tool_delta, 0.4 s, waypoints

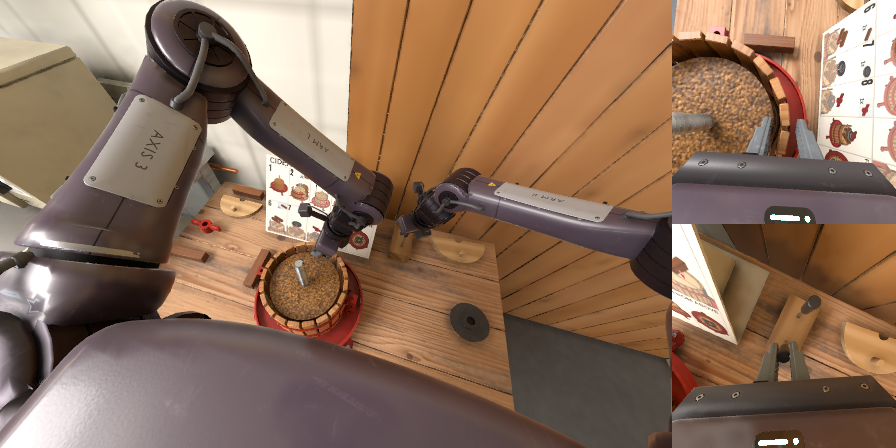R 230 602 400, -3 95 31, 98 -4 22, 13. L -50 551 314, -40 91 13, 31 0 95, 32. Base. Camera 1472, 0 81 58, 100 0 0

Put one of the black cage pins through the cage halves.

R500500500500500500487 L502501500 B500500500
